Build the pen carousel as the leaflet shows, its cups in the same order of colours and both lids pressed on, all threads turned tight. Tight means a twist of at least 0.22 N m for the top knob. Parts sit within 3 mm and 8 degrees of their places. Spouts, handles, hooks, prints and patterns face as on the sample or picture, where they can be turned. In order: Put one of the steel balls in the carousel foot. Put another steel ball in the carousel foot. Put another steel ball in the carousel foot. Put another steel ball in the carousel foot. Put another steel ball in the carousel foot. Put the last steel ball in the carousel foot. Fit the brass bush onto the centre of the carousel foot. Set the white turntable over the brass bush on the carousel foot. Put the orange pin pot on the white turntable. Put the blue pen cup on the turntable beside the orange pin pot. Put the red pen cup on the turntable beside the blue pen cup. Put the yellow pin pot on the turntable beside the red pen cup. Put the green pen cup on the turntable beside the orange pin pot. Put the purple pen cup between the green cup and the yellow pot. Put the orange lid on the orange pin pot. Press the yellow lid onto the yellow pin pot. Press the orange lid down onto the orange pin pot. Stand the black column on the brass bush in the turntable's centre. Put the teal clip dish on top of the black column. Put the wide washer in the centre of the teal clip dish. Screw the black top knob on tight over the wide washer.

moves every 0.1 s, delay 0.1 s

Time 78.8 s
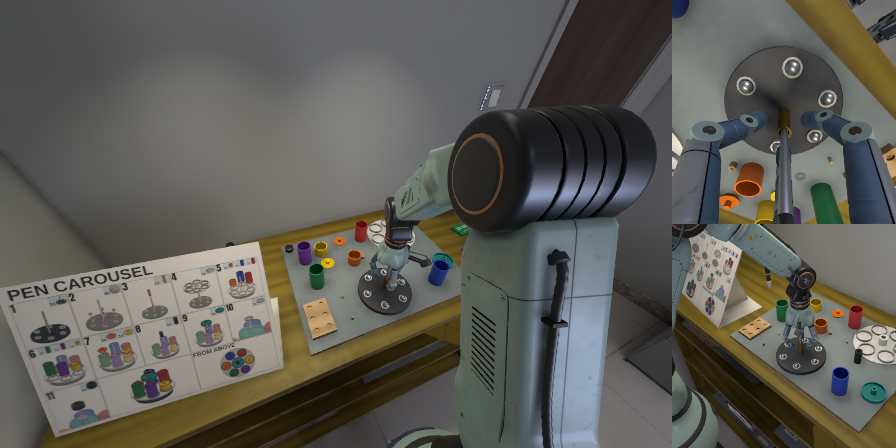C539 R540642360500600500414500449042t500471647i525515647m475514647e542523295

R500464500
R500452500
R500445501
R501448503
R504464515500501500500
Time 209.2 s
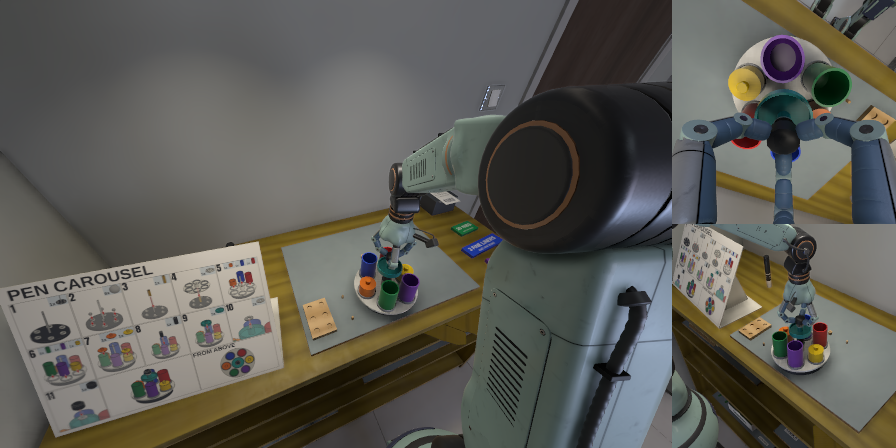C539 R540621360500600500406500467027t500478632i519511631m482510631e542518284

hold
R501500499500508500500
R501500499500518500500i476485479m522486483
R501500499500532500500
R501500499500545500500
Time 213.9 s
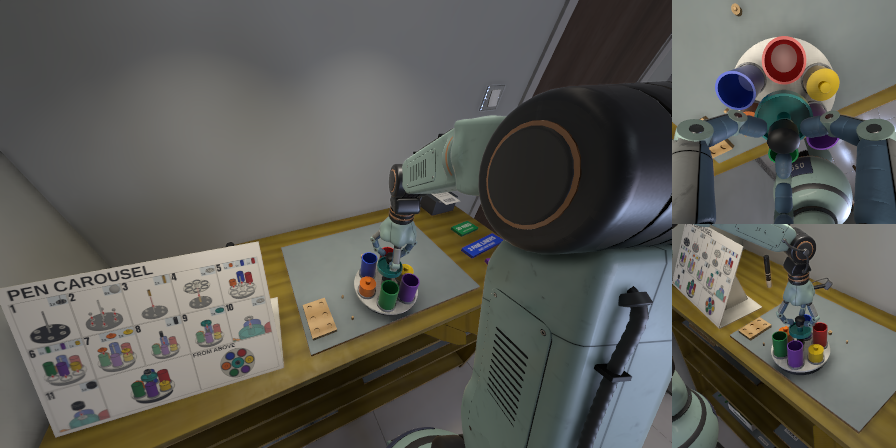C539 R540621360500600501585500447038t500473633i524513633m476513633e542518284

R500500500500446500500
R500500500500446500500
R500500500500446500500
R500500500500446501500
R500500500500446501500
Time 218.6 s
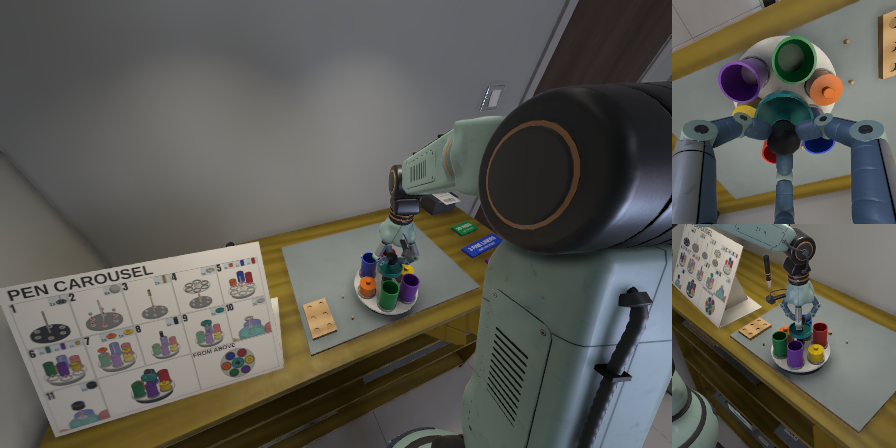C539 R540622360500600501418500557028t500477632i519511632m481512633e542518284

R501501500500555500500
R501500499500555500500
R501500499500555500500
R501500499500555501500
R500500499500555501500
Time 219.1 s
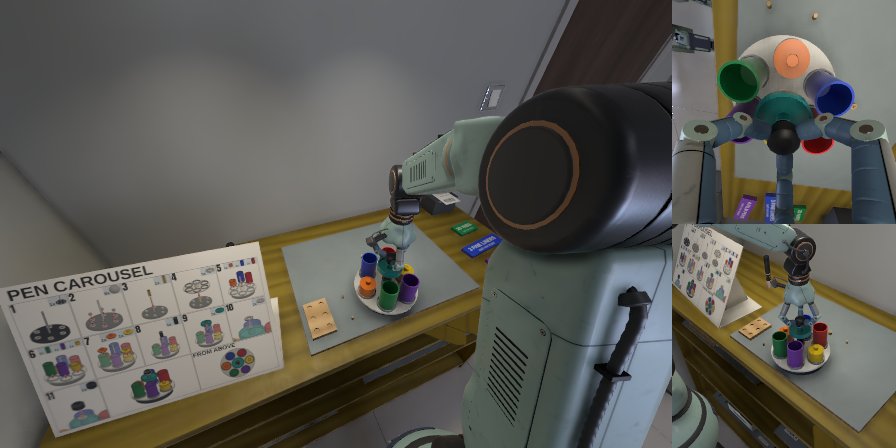C539 R540622360500600501507499600028t500477632i519511632m482511632e542518284

R500500499500554500500
R500501499500555500500
R500500499500555500500
R500500499500554500500
R500500500500555500500
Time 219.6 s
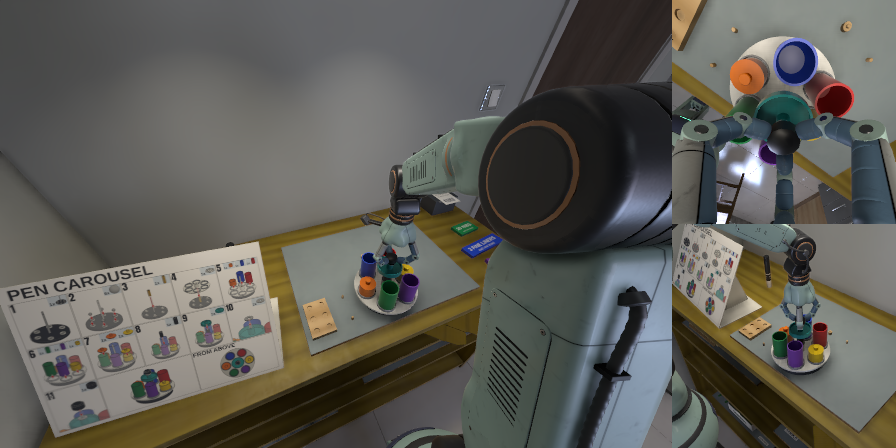C539 R540622360500600501588499547028t500477632i519511632m482511632e542518284

R500500500500555501500
R500500500500555501500
R500500500500555500500i494499498m505497497
R500500500500554500500
R500500500500554500500
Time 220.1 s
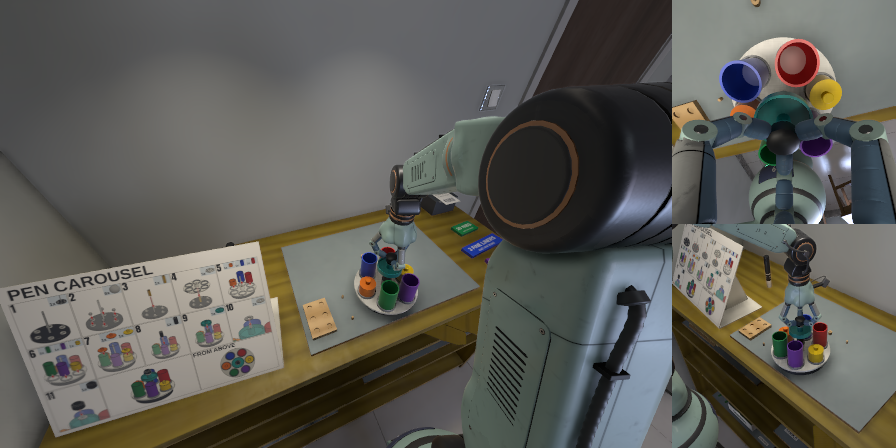C539 R540622360499600501580501440028t500477632i518511632m481511632e542518284

R500500500500555500500
R500501500500551500500
R500500500500532500500
R500500500499512500500
hold
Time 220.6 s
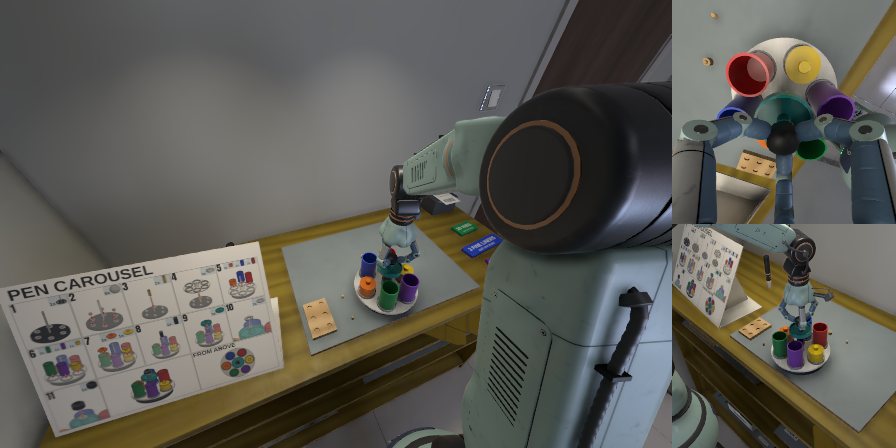C539 R540622360500600501523501403028t500477632i518511632m481511632e542518284

Ri497498498m505498497
Rt500501499i498499499m503499498
Rt500501500i499500500m501499500
Rt500499500i501501500m499500500
Rt500497500i502502500m498501500
Rt500496500i503502500m497502500
hold
Rt500499500i503501500
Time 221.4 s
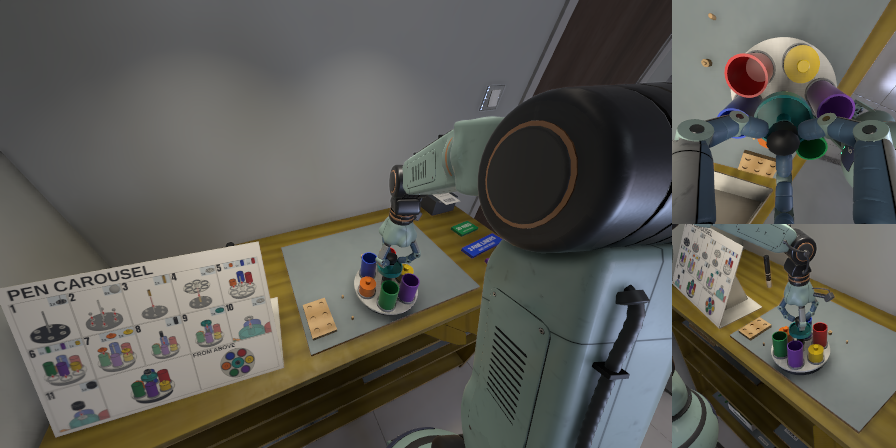C539 R540622360500600500523501403036t500473632i521513633m478513633e542518284

hold
R500500500500499500500m499500500
R500499500500492500500
R500499500500483500500
R500499500501467500500
R500499500501453500500
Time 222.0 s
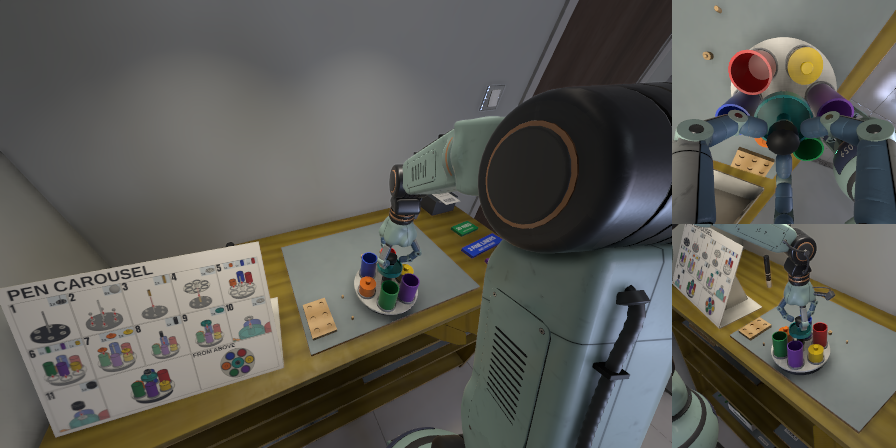C539 R540622360500600500535501406038t500473632i523514633m477513633e542518284

R500500500500447500500
R500500500500445500500
R500500500500445500500
R500500500500445500500
R500500500500446500500
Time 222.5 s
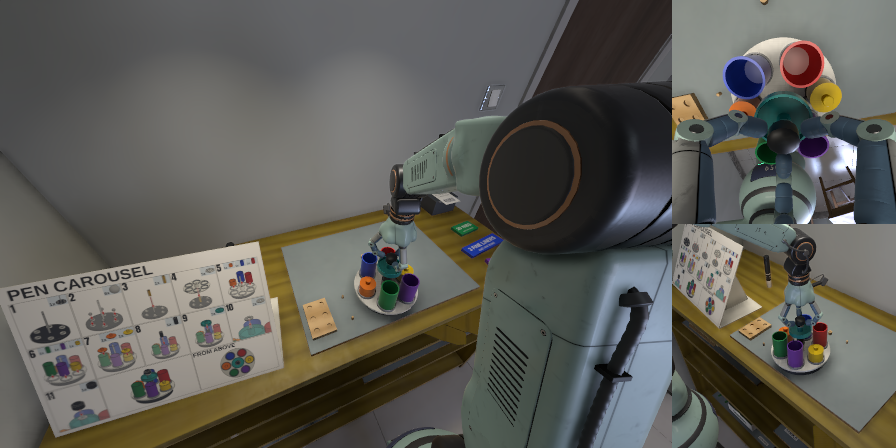C539 R540622360500600501597501474038t500473632i523514633m477513633e542518284

R500500500500446500500
R500500500500446500500
R500500500500445500500
R500500500500445500500
R500500500500445500500
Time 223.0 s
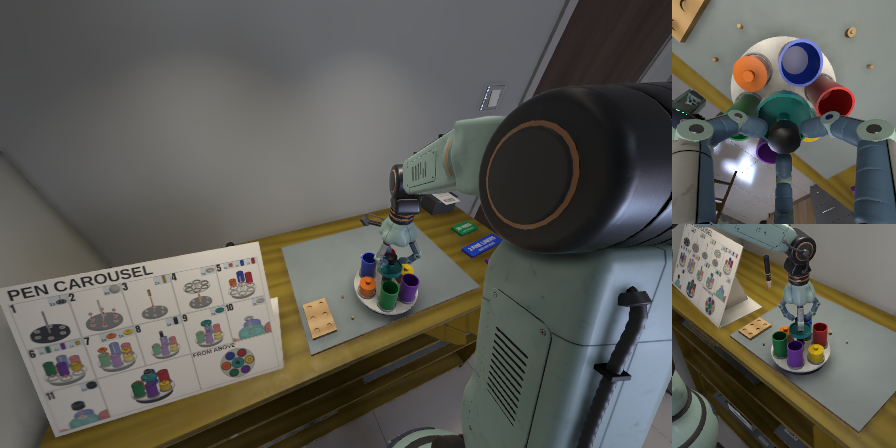C539 R540622360500600501572500569038t500473632i523514633m477513633e542518284

R500500500500446500500
R500500500500445500500
R500500500500445500500
R500500500500446500500
R500500500500445500500
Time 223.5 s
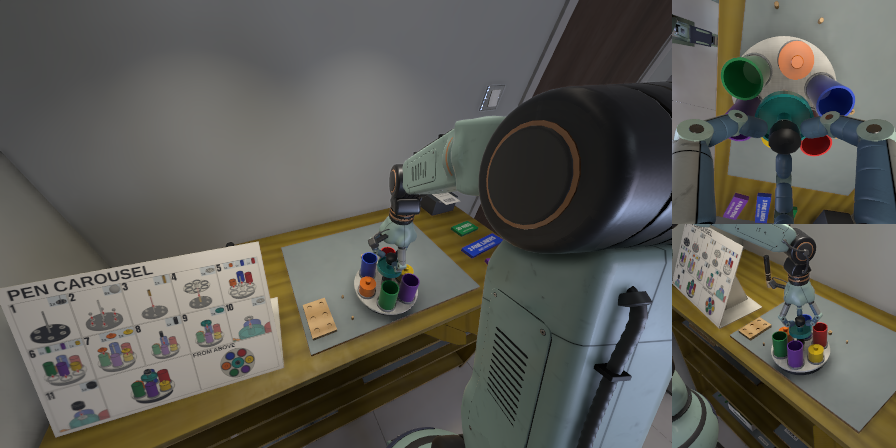C539 R540622360500600501479499598038t500473632i523514633m477513633e542518284

R500500500500445500500
R500500500500446500500
R500500500500446500500
R500500500500446500500
R500500500501445500500
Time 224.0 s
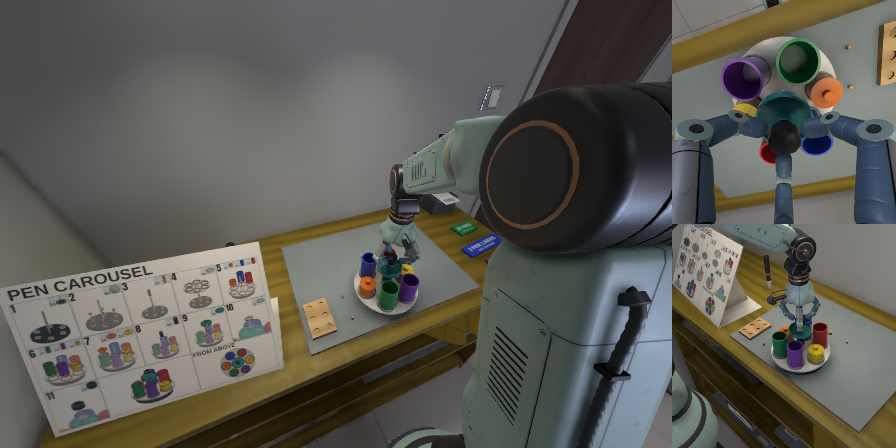C539 R540622360500600501406499534038t500473632i523514633m477513633e542518284

R500500500501444500500
R500500500500445500500
R500500500500445499500
R500500500500446500500
R500500500500446500500
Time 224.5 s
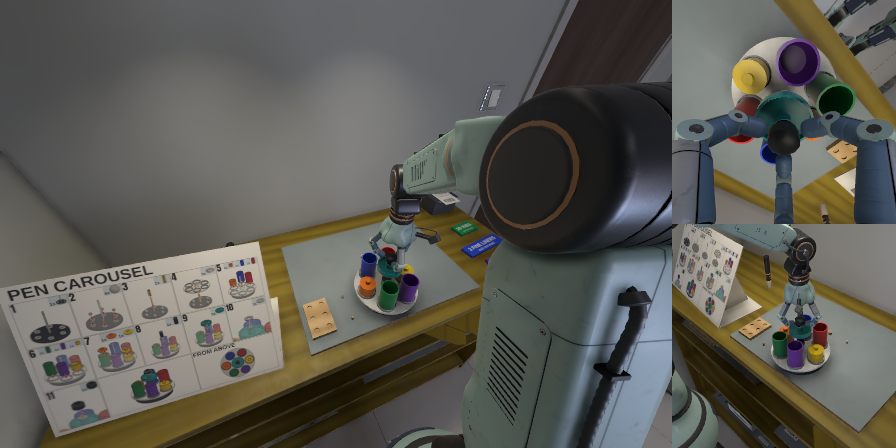C539 R540622360500600501423500436038t500473632i523514633m477513633e542518284

R500500500500449500500
R500500500500467500500
hold
hold
hold
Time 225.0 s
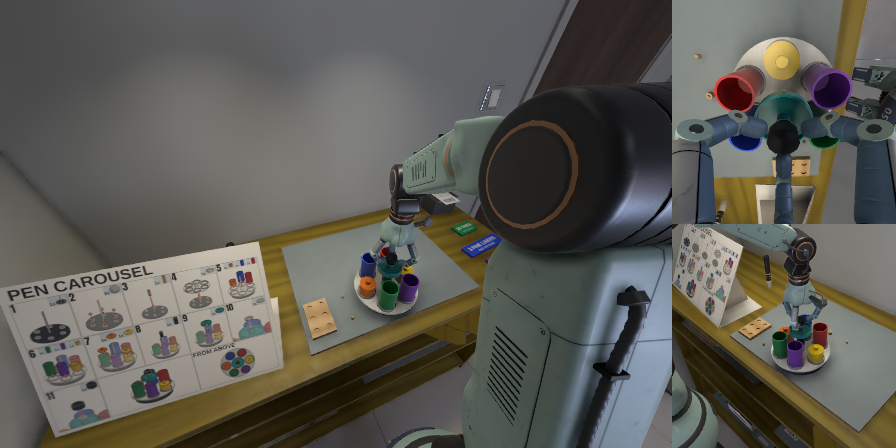C539 R540622360500600500481500402038t500473632i523514633m477513633e542518284

Rt500505500i496497500m505497500
hold
Rt500504500i496497500m505497500
Rt500498500i496498500m500500499
R500500500t500499500i499500500m502499499
Rt500501499i497498498m505497497
Rt500503498i496498497m506497497
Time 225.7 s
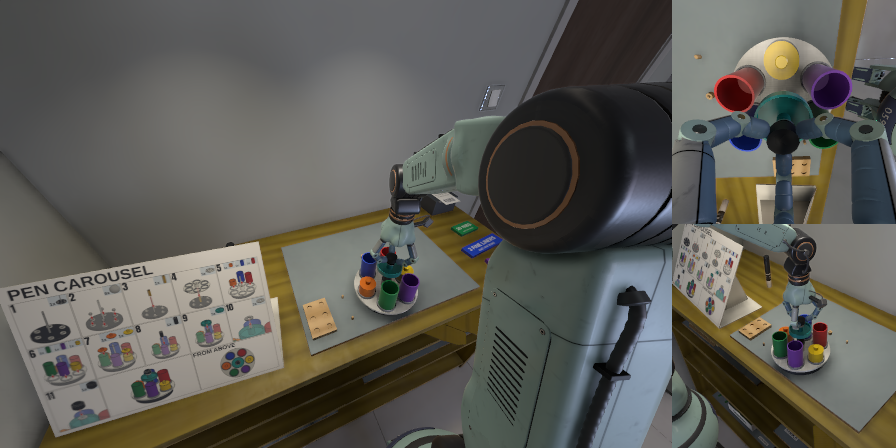C539 R540622360500600500481500402030t500476632i519511633m480511633e542518284

Rt500502499i497498498m505498498
R500500500500504500500m505498498
R500501500500511500500
R500501501500524500500i496499498
R500501501500541500500
R500501500500551500500m504497497
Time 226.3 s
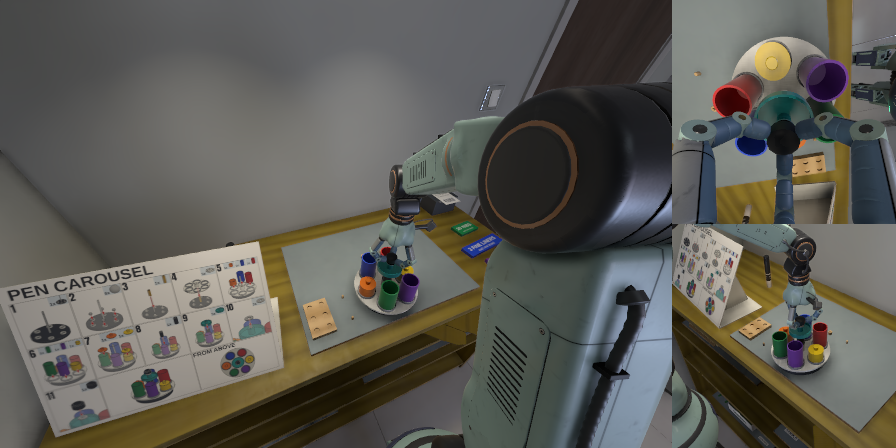C539 R540622360500600501447500415029t500477632i519510632m481512633e542518284

R500500500500555500500t500502499i495498498m505496497
R500500500500555500500
R501501500500555500500t500503499i495498497
R501501500500554500500
R501500500500554500500m506496497
